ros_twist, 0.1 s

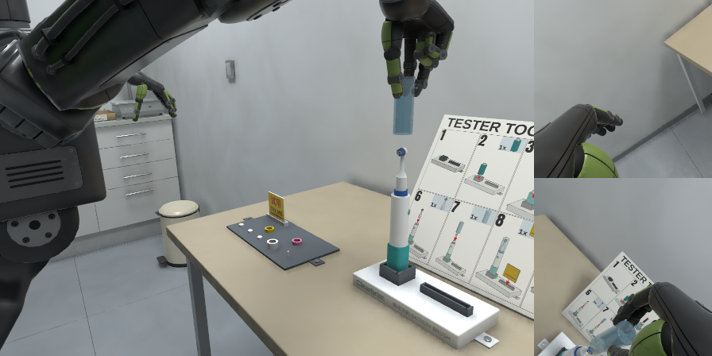R 499 -335 338, -1 0 -100, 98 19 -1, 20, tips 15 28 124, 23 64 125, 5 63 125, -10 42 56, -22 42 51. L 355 470 252, 0 0 -100, -100 0 0, 96, tips 15 12 123, 21 -106 124, 4 -106 125, -13 -107 122, -28 -104 102. Base. Camera 17 -721 379, 50 82 -28, 84 -53 -5

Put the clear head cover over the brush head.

right_twist: {linear: {x: 0.001, y: -0.005, z: -0.026}, angular: {x: 0.00, y: 0.00, z: 0.00}}
right_gripper: {position: 0.006}
right_thumb: {thumb_x: 0.000, thumb_y: 0.000, thumb_z: 0.000}
right_index: {index_x: 0.000, index_y: 0.000, index_z: 0.000}
right_middle: {middle_x: 0.000, middle_y: 0.000, middle_z: 0.000}
right_ring: {ring_x: 0.000, ring_y: 0.000, ring_z: 0.000}
right_little: {little_x: 0.000, little_y: 0.000, little_z: 0.000}
left_twist: {linear: {x: 0.001, y: -0.004, z: 0.001}, angular: {x: 0.00, y: 0.00, z: 0.00}}
left_gripper: {position: 0.096}
left_thumb: {thumb_x: 0.000, thumb_y: 0.000, thumb_z: 0.000}
left_index: {index_x: 0.000, index_y: 0.000, index_z: 0.000}
left_middle: {middle_x: 0.000, middle_y: 0.000, middle_z: 0.000}
left_ring: {ring_x: 0.000, ring_y: 0.000, ring_z: 0.000}
left_little: {little_x: 0.000, little_y: 0.000, little_z: 0.000}
cmd_vel: {linear: {x: 0.000, y: 0.000}, angular: {z: 0.00}}
